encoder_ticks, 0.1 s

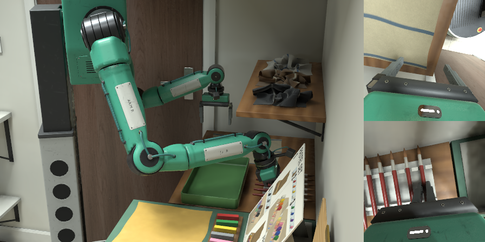R joints 14 25 -17 86 13 -72 37, 622 -374 822, 39 -15 -91, -37 -93 0, 10. L joints 11 2 -11 102 4 -112 -99, 514 187 887, 1 0 -100, -94 35 -1, 110. Torso joints 802. Base. Camera 113 -1744 1629, 12 93 -35, 99 -13 -1
2204,2337,1859,3026,2198,1228,2465,10,2176,2070,1924,3207,2098,777,925,110,802,0,0,2048

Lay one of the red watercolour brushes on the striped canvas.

2203,2340,1861,3041,2200,1215,2466,0,2175,2070,1924,3208,2098,777,925,110,802,0,0,2048
